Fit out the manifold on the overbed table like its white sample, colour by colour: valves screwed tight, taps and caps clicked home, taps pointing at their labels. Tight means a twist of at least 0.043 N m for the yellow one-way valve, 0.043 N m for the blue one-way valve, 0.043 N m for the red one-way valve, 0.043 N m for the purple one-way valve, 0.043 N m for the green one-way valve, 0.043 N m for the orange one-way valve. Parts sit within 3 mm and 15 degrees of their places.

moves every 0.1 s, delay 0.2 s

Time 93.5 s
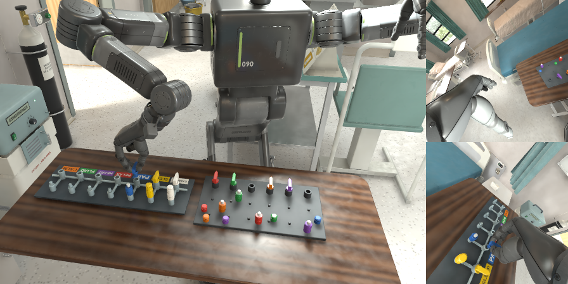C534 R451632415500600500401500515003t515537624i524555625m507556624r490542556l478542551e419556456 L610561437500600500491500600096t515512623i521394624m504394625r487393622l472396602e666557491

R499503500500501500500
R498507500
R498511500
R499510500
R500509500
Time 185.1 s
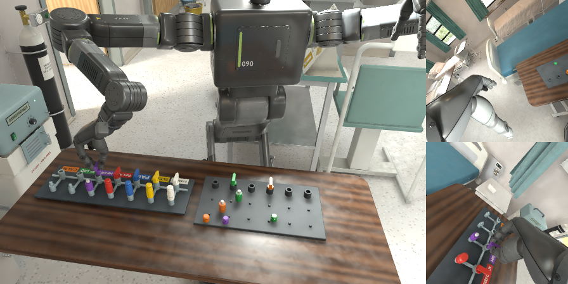C534 R425635419500600500401500514003t515536624i524553626m507555625r490543556l478542551e405567476 L610561437500600500491500600096t515512623i521394624m504394625r487393622l472396602e666557491

R500507500
R499508500
R499510500t502515495i498491497
R498514500t503517494
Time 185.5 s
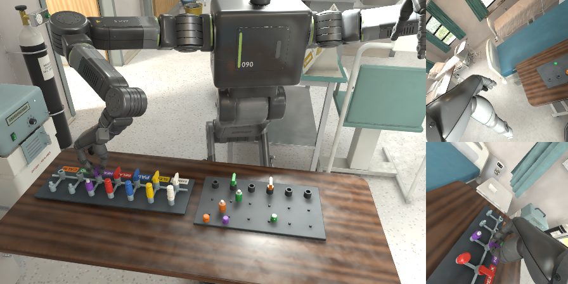C534 R424638419500600500401500514003t515536624i524553626m507555625r490543556l478542551e405568475 L610561437500600500491500600096t515512623i521394624m504394625r487393622l472396602e666557491

R497517501t503519493i498490496m499492496
Rt503520492i497489495m499491495
hold
hold
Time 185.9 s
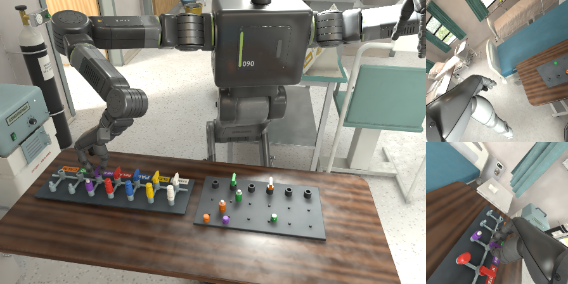C534 R424638419499600498401499514003t514536624i524552626m507554625r490543556l478542551e405569475 L610561438500600500491500600096t515512623i521394624m504394625r487393622l472396602e666557491

Rt503521493
R498515501
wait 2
R499511501t502511497i499495498m499496498
R499507501t500500499i500499500m500499500
R500502501t500499500i500501500m500501500
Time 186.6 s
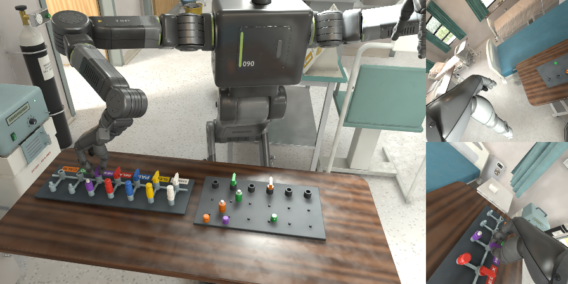C534 R424639419499600498401500514003t514536624i523553625m506554624r490543556l478542551e405569476 L610562438500600500491500600096t515512623i521394624m504394625r487393622l472396602e665557491

R501499501t500498500i500501500m500501500
R502497501t500498500i500503500m500502500
R501496500t500498500i500503500m500503500
R502487500t501492500i501513499m500509500r500499504l500498502
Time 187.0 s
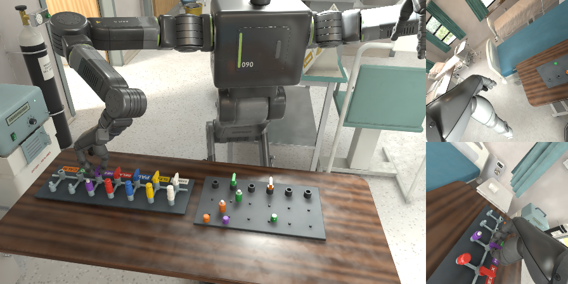C534 R424638419500600500401500514007t514533624i524554625m506556625r490543556l478542551e405569476 L609561437500600500491500600096t515512623i521394624m504394625r487393622l472396602e666558491

R505477498t501489501i500515500m500513501l501498503
R521471492500501500500t501493500r500498507l501498506
R538473484m500506500
R555482477500502500500r500501503
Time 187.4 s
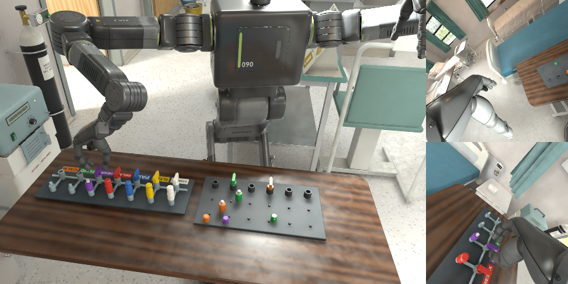C534 R425633419500600500401500514028t514524624i524568625m506567625r490542559l478540554e405568476 L609561437500600500491500600096t515512623i521394624m504394625r487393622l472396602e666557491

R561493474r500500502l500500502
R564499473500502500500t500500501r500500502l500500502
R564500474e549489450
R564499474500502499500r500499501e556484454
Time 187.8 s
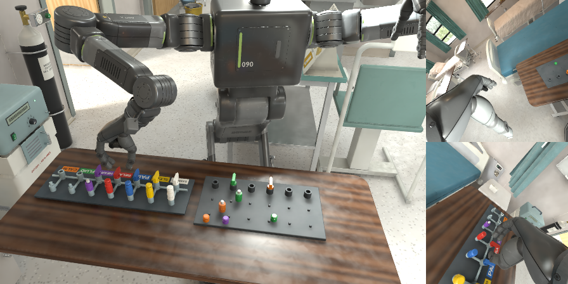C534 R446627410499600500401499516032t515523624i523570625m506570625r490541564l479539558e415561460 L610561437500600500490500600096t515512623i521394624m504394625r487393622l472396602e666557491

R563499475r500499501e557487460
R563499474500502500500e559494464
R564500475e563497468
R563500474500502499500e565496474
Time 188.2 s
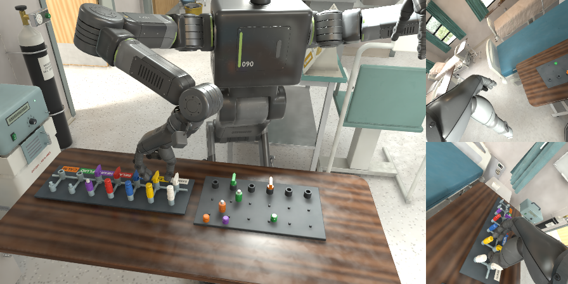C534 R470627400499600500402499519032t515524625i523570625m506570625r490540566l478539559e435556442 L610562437500600500490500600096t515512623i521394624m504394625r487393622l472396602e666557491

R562500475e566501478
R558505476499501499500e563510482
R552512480499501500500 Le500498502
R534518487
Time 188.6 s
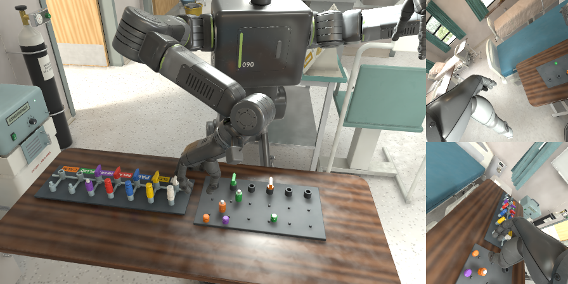C534 R498628388500600500402499521032t515524625i523570625m506570625r490540566l478539559e466556430 L610562437500600500491500600096t515512623i521394624m504394625r487393622l472396602e666557491

R516519494
R502514498
hold
hold
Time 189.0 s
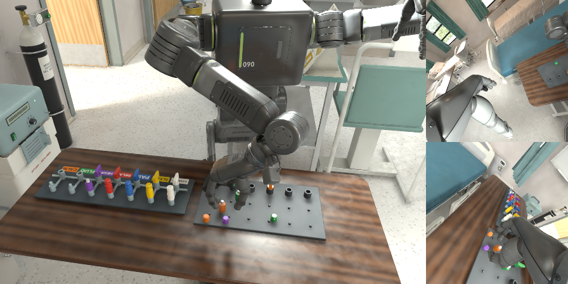C534 R508635384499600500402499522032t515524625i523570625m506570625r490540566l478539559e477562427 L610562437500600500490500600096t515512623i521394624m504394625r487393622l472396602e666557492

hold
hold
hold
hold
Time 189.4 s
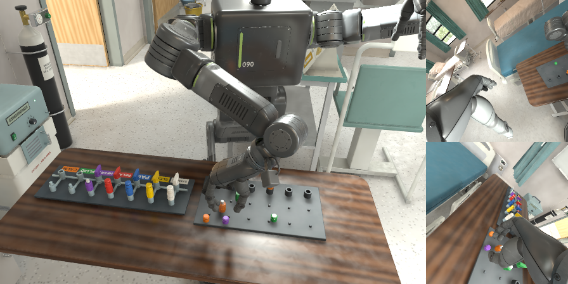C534 R508635384499600500402499522032t515524625i523570625m506570625r490540566l478539559e477562427 L610562437500600500491500600096t515512623i521394624m504394625r487393622l472396602e666557492

R497499502
hold
hold
hold
R500506501t500504500i500497500m500498500
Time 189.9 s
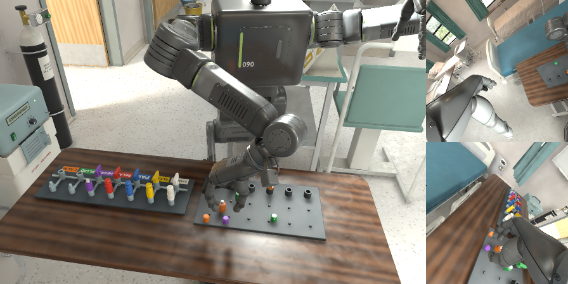C534 R507635384499600500402500522032t515524625i523570625m506570625r490540566l478539559e477562427 L610562437500600500491500600096t515512623i521394624m504394625r487393622l472396602e666557492

R500514501t500506500i500495500m500496500
R499521501t500506500i500495500m500496500
R498521501t500506500i500495500m500496500
R499517501t500505500i500495500m500496500
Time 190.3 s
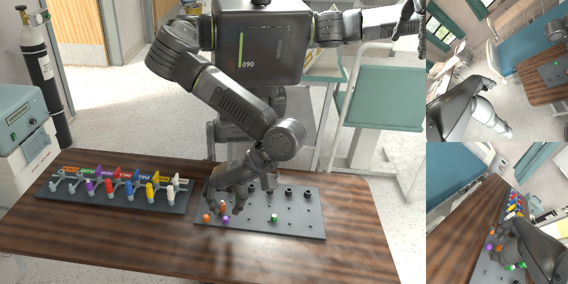C534 R507638384499600500402500522024t515528625i523567625m506567625r490540566l478539559e477564427 L610562437500600500491500600096t515512623i521394624m504394625r487393622l472396602e666557492

R499511501t500505500i500495500m500496500
Rt500505500i500495500m500496500
Rt500506500i500495500m500496500
Rt500506500i500494500m500495501
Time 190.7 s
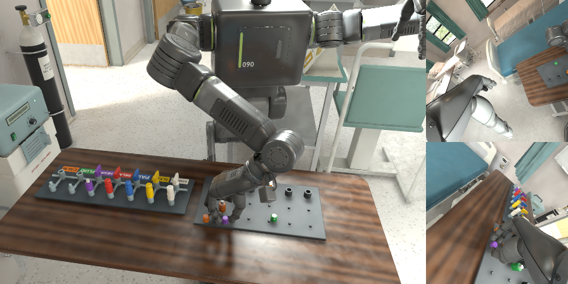C534 R507645384499600500402499522011t515535625i524560626m506562625r490540566l478539559e478568426 L610562437500600500491500600096t515512623i521394624m504394625r487393622l472396602e666557492

Rt500501499i500499499m500495500
Rt501508497i499496498m500498498
R499498501t502514495i499494498m500497497r500500497l500500498
R499490501l501500497
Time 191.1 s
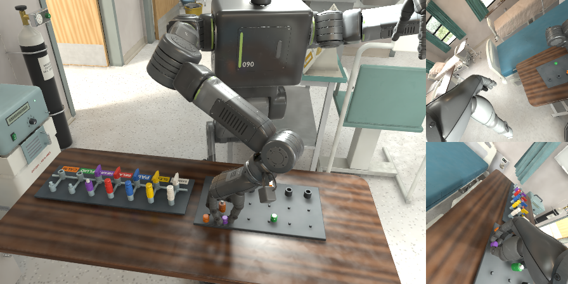C534 R507644384499600500402500522008t515536625i524558625m506559626r490540566l478539559e478568426 L610562437500600500491500600096t515512623i521394624m504394625r487393622l472396602e666557492

R499478501t501512496i499494498m499495498r500500497
R496462501500499500500r500500497l501501497
R490453503500496500500r500500497
R472458507500487500500
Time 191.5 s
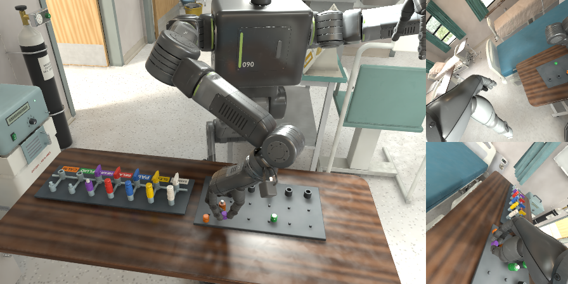C534 R507637384499600500402499522006t514538624i524558626m506560625r490540562l479540556e477564427 L610562437500600500491500600096t515512623i521394624m504394625r487393622l472396602e666557492

R455470512500479500500i498493498r500501497l500500498
R441485515500473500500t502512496i498492497m500494497
R437493516500470500500t503514495i498491497m500493497r500501497l500501498
R436499517501469500500t503515495l500501498e429488534
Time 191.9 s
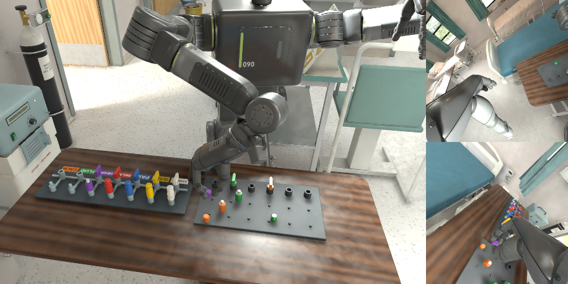C534 R496625387499600499400499503006t514538624i524558626m506560625r490540559l479540554e465555430 L610562437500600500491500600096t515512623i521394624m504394625r487393622l472396602e666557492

R438499517501470500500r500501498
R438499518500470500500l500501499e428506548
R438499518500470500500r500501499e424523557
R438500518500470500500e427537565
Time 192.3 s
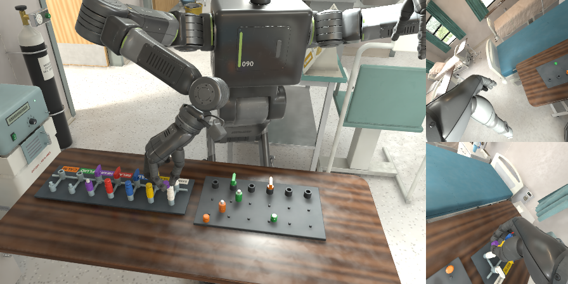C534 R469625394500600500409500459005t515539624i524558626m506560625r490542556l478541551e431550448 L610562437500600500491500600096t515512623i521394624m504394625r487393622l472396602e666557492

R438499517500470500500e435542574
R438500517500470500500e447546579
R437500517500470501500e459546582
R441501516500472501500
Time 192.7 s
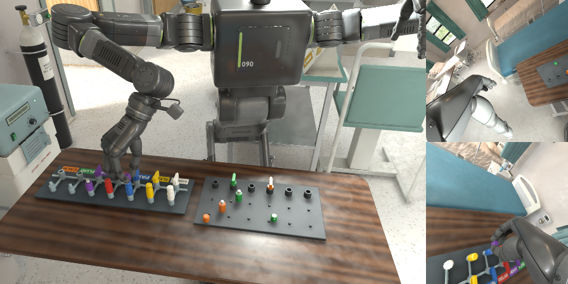C534 R445625401501600500433501426005t515539624i524558626m506560625r490542556l478542551e406566475 L609562437500600500491500600096t515512623i521394624m504394625r487393622l472396602e666557492

R447505514500474501500
R464510509500482500500
R479513505500489500500
R493509502
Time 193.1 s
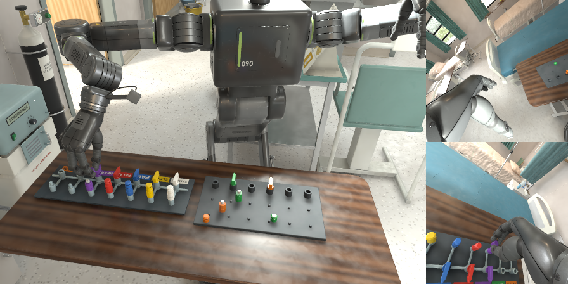C534 R425627406501600500461500408005t515539624i524558626m506560625r490542556l478542551e398580499 L609561438500600500491500600096t515512623i521394624m504394625r487393622l472396602e666557492

hold
R501500500500500501500
hold
Ri498490496r499501500
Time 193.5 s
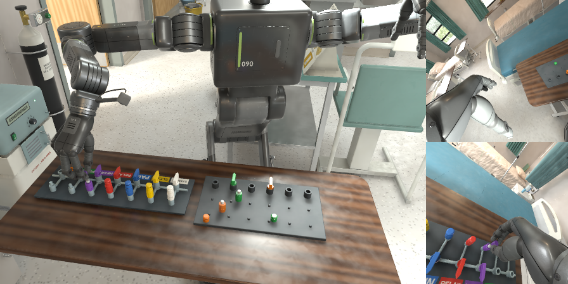C534 R423629407500600500465500407005t515539624i524558626m506560625r490542556l478542551e398581502 L610561437500600500490500600096t515512623i521394624m504394625r487393622l472396602e666557492

R501501500
R502504501
R503507501
R502508501
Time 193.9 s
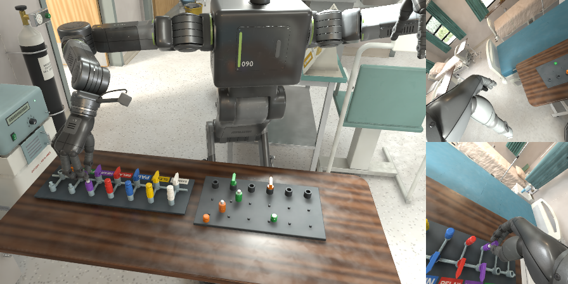C534 R423630407500600500465500406005t515539624i524557625m506559625r490543556l478542551e398581502 L609561437500600500491500600096t515512623i521394624m504394625r487393622l472396602e666557492

R501508500
R501507500
hold
R500502500
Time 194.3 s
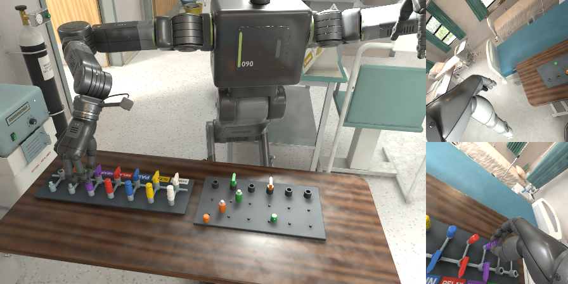C534 R423633407500600500465500406005t515538624i524557625m506559625r490543556l478542551e398581502 L610561438500600500491500600096t515512623i521394624m504394625r487393622l472396602e666557492

hold
hold
Rt501508498i499496499m500497499
R500500500500501500500t500501500i500499500m500500501
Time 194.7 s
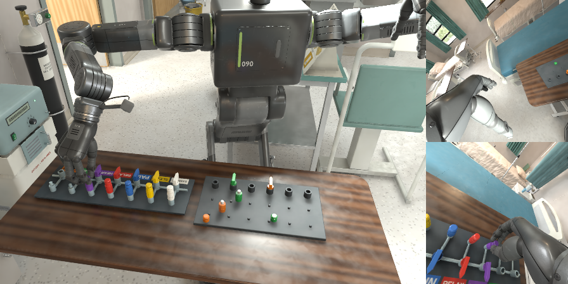C534 R423634407500600500465500406005t515538624i524557625m506559625r490543556l478542551e398581502 L610561438500600500491500600096t515512623i521394624m504394625r487393622l472396602e666557492

R500499500t500499500i500501500m500501500
R500499500500500500500t500499500i500502500m500502500
Rt500498499m500502499
R500498499500500500500t500498500i500502500m500503500
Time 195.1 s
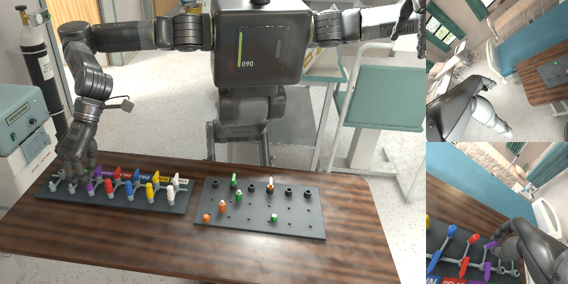C534 R423634407500600500464500407009t514536625i525559626m506561625r490543556l478542551e398581502 L610561437500600500491500600096t515512623i521394624m504394625r487393622l472396602e666557492

R500492498t501490499i500509499m500508500r500499502l501498502
R499486496t501488500i499513499m500510500r500498506l500499502
R496485490i499509500m500507500r500499505l501498506
R493488484i499503500m500502500l500499504
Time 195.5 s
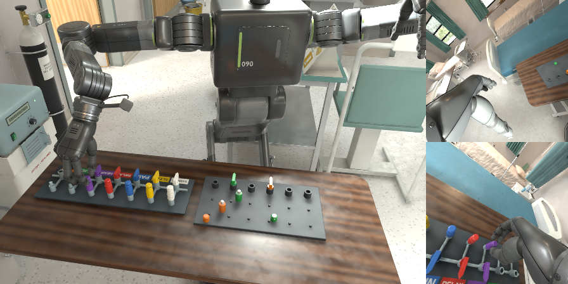C534 R423631407500600500464500407025t515528624i525568625m506569625r490541559l478541553e398581501 L609561437500600500491500600096t515512623i521394624m504394625r487393622l472396602e666557492

R493494483500499500500r500500502
R495499488i500499500r500500502l500500502
R497507494r500500502
R498512499r500500502
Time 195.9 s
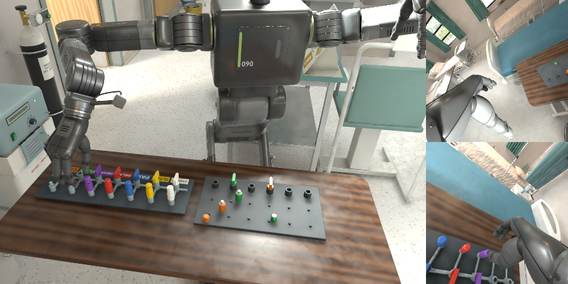C534 R420629401500600500465500406032t515523624i524571625m506571625r490541563l478539557e398578497 L609561437500600500491500600096t515512623i521394624m504394625r487393622l472396602e666557492

R498515501l501500501
R497517502r500500501l501500501
R496519501r500499501
R495520500l500500501
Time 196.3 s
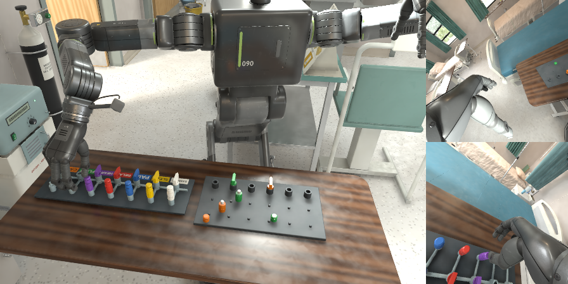C534 R420630401500600499465499406032t515524624i524570625m506571625r490541565l479539559e398578497 L610561438500600500491500600096t515512623i521394624m504394625r487393622l472396602e666557492

R495521501t500500501r500499501
hold
hold
hold
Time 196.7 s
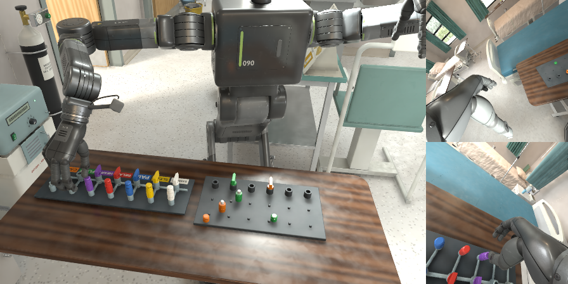C534 R420631401501600500465500406033t515523624i524570625m506571625r490540566l478539560e398578497 L610562438500600500491500600096t515512623i521394624m504394625r487393622l472396602e666557491

R496520502t500501502
R497520502
hold
R497520502t501501501
R497515502
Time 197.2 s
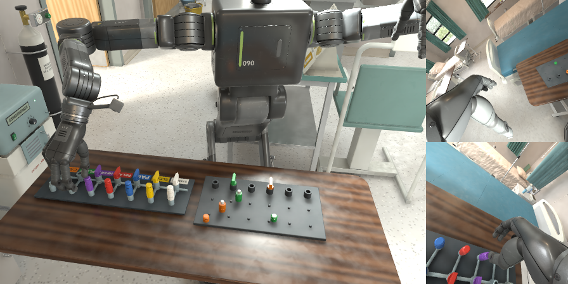C534 R420630400501600500465500406033t514523624i524570625m506571625r490540566l478539560e398578496 L610562438500600500491500600096t515512623i521394624m504394625r487393622l472396602e666557491

R497509502t502501501
R499503501
R501496501
R507491501t502501500
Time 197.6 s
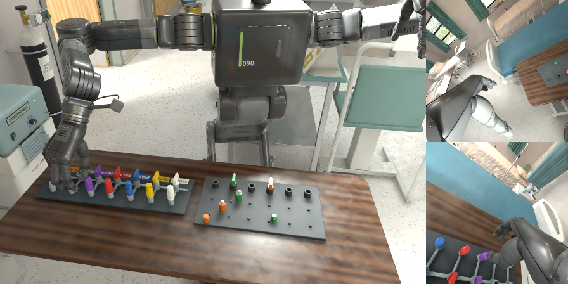C534 R420630400501600501465501406032t515523625i524570625m506571625r490540566l478539560e398578496 L610562438500600500491500600096t515512623i521394624m504394625r487393622l472396602e666557491

R516487501t501500500
R536489501t500499499
R554495501499499500500t499499499
R566499501500498500500
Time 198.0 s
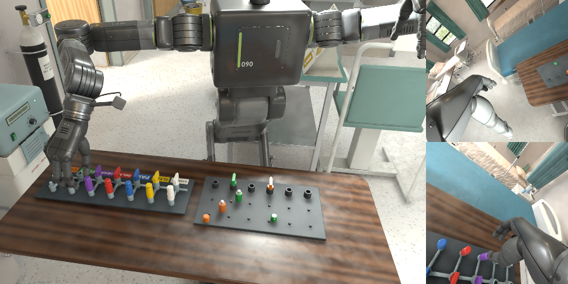C534 R422628401500600500465500406031t516524625i524570625m506571625r490540566l478539560e398578496 L609561437500600500490500600096t515512623i521394624m504394625r487393622l472396602e666557492

R570500501
R571499501500498500500e518478452
R570500501e523476448
R570499501500498500500e530475445
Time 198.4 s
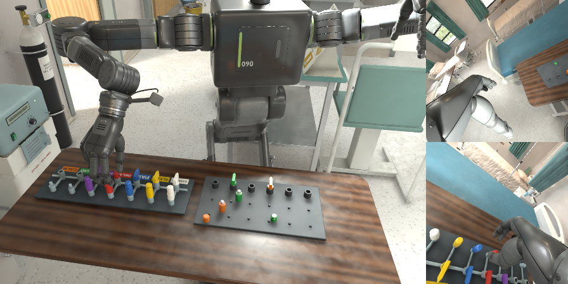C534 R448627401500600499466500406032t515523624i524570625m506571625r490540566l478539560e403571480 L610561437500600500490500600096t515512623i521394624m504394625r487393622l472396602e666557492

R570500502e537479443
R569500502e541483445
R570499502500498499500e548485447
R569500502e554487450
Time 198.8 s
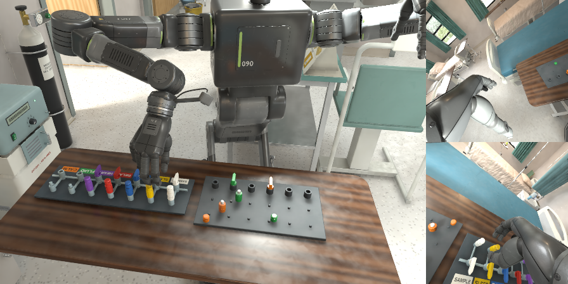C534 R475627402500600499468499405032t515523624i524570625m506571625r490540566l478539560e416562458 L610562437500600500490500600096t515512623i521394624m504394625r487393622l472396602e666557492

R569500502500498500500
R566506502
R558512502500499500500
R539518501500499499500
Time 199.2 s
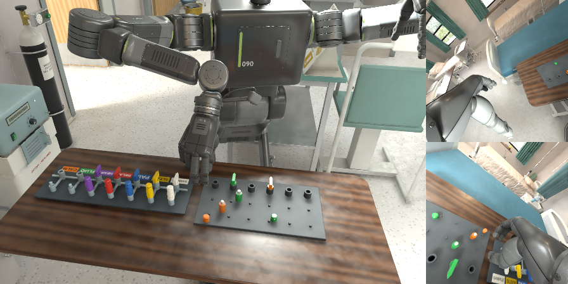C534 R499627402500600499470499405032t515523624i524570625m506571625r490540566l478539560e432558444 L610561437500600500491500600096t515512623i521394624m504394625r487393622l472396602e666557492

R519520501
R503514501
R499506501
hold
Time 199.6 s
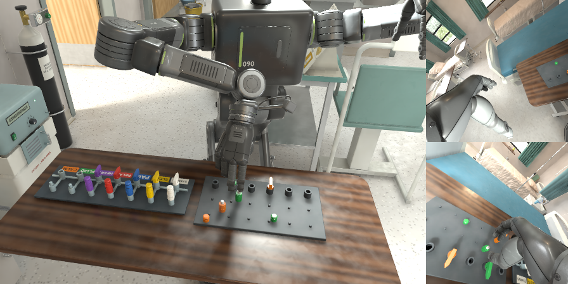C534 R516634402500600500471500404032t515523624i524570625m506571625r490540566l478539560e448562434 L610562437500600500490500600096t515512623i521394624m504394625r487393622l472396602e666557492

hold
hold
R499505501t500505500i500496500m500496500
R499511501
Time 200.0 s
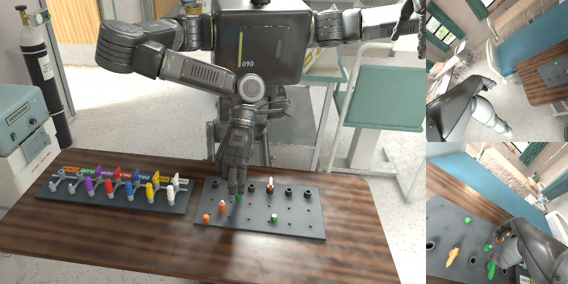C534 R516635402500600499471500404032t515523624i524570625m506571625r490540566l478539560e448562434 L610562437500600500491500600096t515512623i521394624m504394625r487393622l472396602e666557492

R499516501t500505500i500496500m500496500
R499516500t500504500i500496500m501496500
R499513501t500504500i500496500m501496500
R499508501t500504500i500496500m500496500
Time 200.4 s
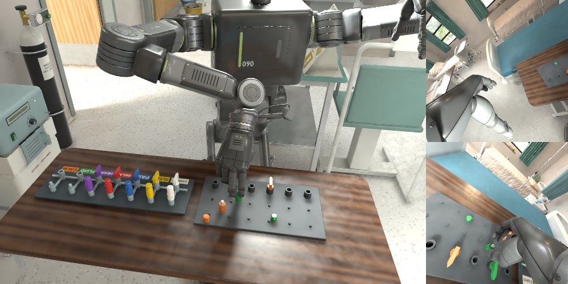C534 R516639402500600500471500404023t515528624i524566625m506566625r490540566l478539560e448565433 L610562437500600500491500600096t515512623i521394624m504394625r487393622l472396602e666557492

R499504501t500504500i500496500m500496500
Rt499504500i500496500m500496500
Rt499504500i500496500m500496500
Rt500499500i500496500m500496500
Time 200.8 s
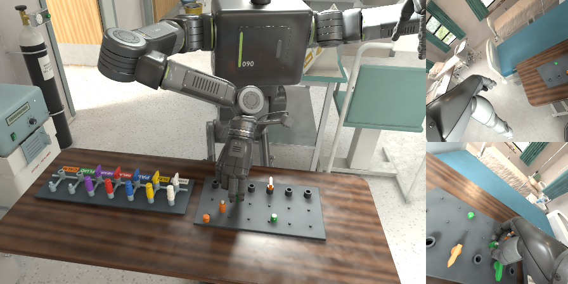C534 R516643402500600499471500404013t516533624i524561625m506561625r490540566l478539560e449567433 L610562437500600500491500600096t515512623i521394624m504394625r487393622l472396602e666557492

Rm500501500
R499497500t501508498i499498499m500498499r500500499l500500499
R499488500t501517495i499497498m499496498r500500497l500500497
R498476501t501515496m499495498l501500497
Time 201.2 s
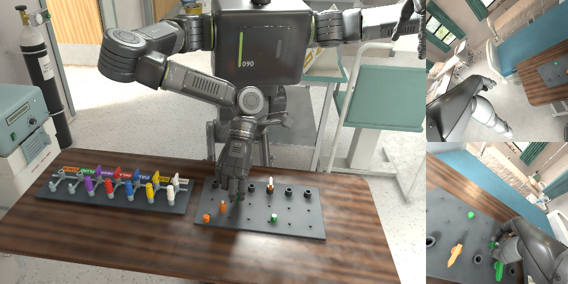C534 R516643402500600499471500404012t515532625i524557625m507559625r490540566l478539560e449567433 L610562437500600500491500600096t515512623i521394624m504394625r487393622l472396602e666557492

R492462501t501512496i499495498m500494497r500500497e488476510
R481454502i499494498r500500497l501501498
R462462503500499500500l501501498
R445477504r500500497l500500498
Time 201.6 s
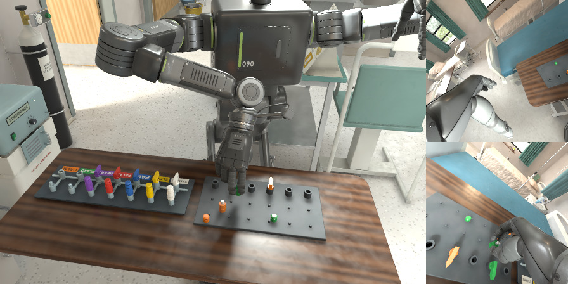C534 R515635402500600499471500404008t515536624i524559625m506559625r490540563l479539557e447562434 L610562437500600500491500600096t515512623i521394624m504394625r487393622l472396602e666557492

R434492504r500501497l500500498
R431497504500499500500l500500498
R431499504t500512496i498494498m499493497r500501498l500501498e446512554
R433499504t500514495i498493498m499492497r500501498l500501498
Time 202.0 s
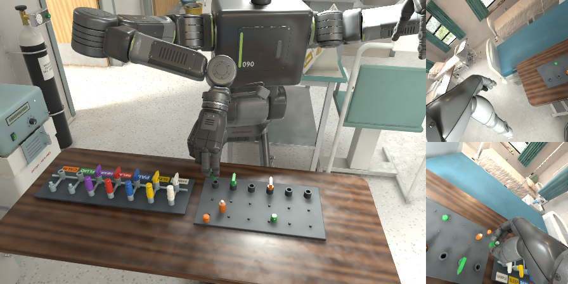C534 R494624404500600499472500404008t516536624i524559625m507559625r490540559l479540554e423560452 L610562437500600500491500600096t515512623i521394624m504394625r487393622l472396602e666557492

R434499504500499501500t501516495i498492498
R434500504r500501499l500501499
R433500504i499492497r500501499
R432499503500499500500t501515494m500492496
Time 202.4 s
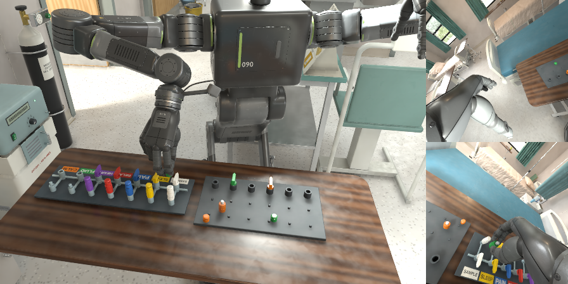C534 R468624405500600499474500403007t515536624i523558625m506559625r490541557l478541552e406567474 L610561437500600500491500600096t515512623i521394624m504394625r487393622l472396602e666557492

R432499503
R433499504
R434500504500499501500
R434501503
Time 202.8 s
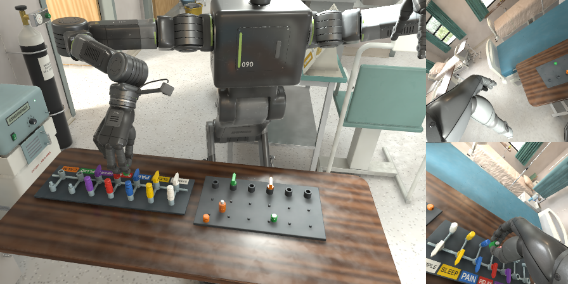C534 R445624406501600500475500403007t515536624i524558625m506559625r490542556l478542551e399575491 L609561437500600500491500600096t515512623i521394624m504394625r487393622l472396602e666557492

R438507503e500515528
R446514502e500513522
R465520502500499500500e501509512
R483521501e500503507
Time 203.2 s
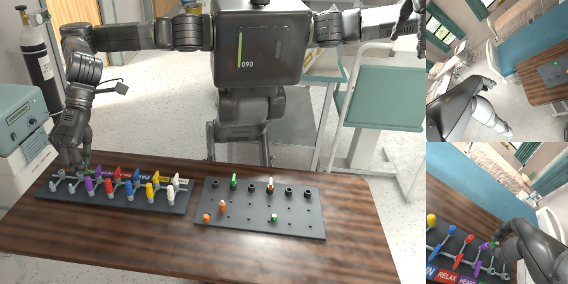C534 R417626408500600500476500403007t515536624i524558625m506559625r490542556l478542551e398584508 L609561438500600500491500600096t515512623i521394624m504394625r487393622l472396602e666557492

R497513500e500500503
Re500500501
hold
R501499499
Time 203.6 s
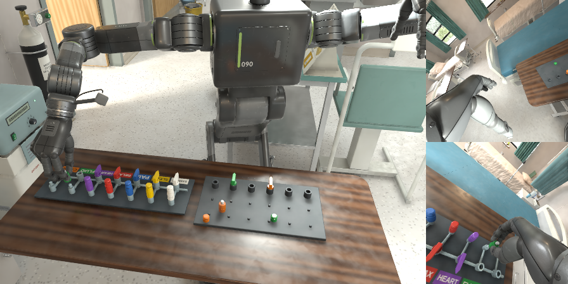C534 R410633409501600500477500403007t515536624i524558625m506559625r490542556l478542551e398585509 L609561437500600500491500600096t515512623i521394624m504394625r487393622l472396602e666557492

hold
R501501499
R502503500
R502506500
R502507500
